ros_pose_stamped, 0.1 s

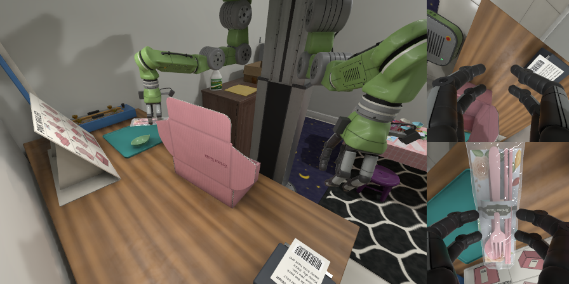R 562 -251 906, 5 0 -100, 53 85 3, 50, tips 18 -33 134, 18 33 134, -18 33 134, -18 -33 134. L 505 441 988, 7 -10 -99, 85 52 1, 37, tips 18 26 146, 18 -27 146, -18 -27 147, -18 26 146. Base. Camera 929 478 1287, -60 -60 -54, -70 71 -1
right_pose: {position: {x: 0.5615, y: -0.2505, z: 0.9063}, orientation: {x: 0.274, y: 0.961, z: 0.007, w: 0.024}}
right_gripper: {position: 0.0502}
right_thumb: {thumb_x: 0.0182, thumb_y: -0.0333, thumb_z: 0.1344}
right_index: {index_x: 0.0184, index_y: 0.0330, index_z: 0.1339}
right_middle: {middle_x: -0.0184, middle_y: 0.0330, middle_z: 0.1340}
right_ring: {ring_x: -0.0184, ring_y: -0.0329, ring_z: 0.1342}
left_pose: {position: {x: 0.5047, y: 0.4412, z: 0.9884}, orientation: {x: 0.488, y: 0.871, z: -0.026, w: 0.052}}
left_gripper: {position: 0.0368}
left_thumb: {thumb_x: 0.0183, thumb_y: 0.0262, thumb_z: 0.1464}
left_index: {index_x: 0.0184, index_y: -0.0265, index_z: 0.1462}
left_middle: {middle_x: -0.0184, middle_y: -0.0268, middle_z: 0.1469}
left_ring: {ring_x: -0.0184, ring_y: 0.0259, ring_z: 0.1461}
base: {forward: 0.0000, left: 0.0000, turn_left: 0.000}

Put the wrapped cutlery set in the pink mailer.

right_pose: {position: {x: 0.5560, y: -0.2220, z: 0.9087}, orientation: {x: 0.308, y: 0.951, z: 0.011, w: 0.027}}
right_gripper: {position: 0.0353}
right_thumb: {thumb_x: 0.0182, thumb_y: -0.0233, thumb_z: 0.1314}
right_index: {index_x: 0.0184, index_y: 0.0189, index_z: 0.1290}
right_middle: {middle_x: -0.0184, middle_y: 0.0190, middle_z: 0.1301}
right_ring: {ring_x: -0.0184, ring_y: -0.0189, ring_z: 0.1293}
left_pose: {position: {x: 0.5044, y: 0.4411, z: 0.9887}, orientation: {x: 0.488, y: 0.871, z: -0.026, w: 0.052}}
left_gripper: {position: 0.0372}
left_thumb: {thumb_x: 0.0183, thumb_y: 0.0265, thumb_z: 0.1465}
left_index: {index_x: 0.0184, index_y: -0.0268, index_z: 0.1462}
left_middle: {middle_x: -0.0184, middle_y: -0.0267, middle_z: 0.1470}
left_ring: {ring_x: -0.0184, ring_y: 0.0262, ring_z: 0.1462}
base: {forward: -0.0001, left: -0.0001, turn_left: 0.000}
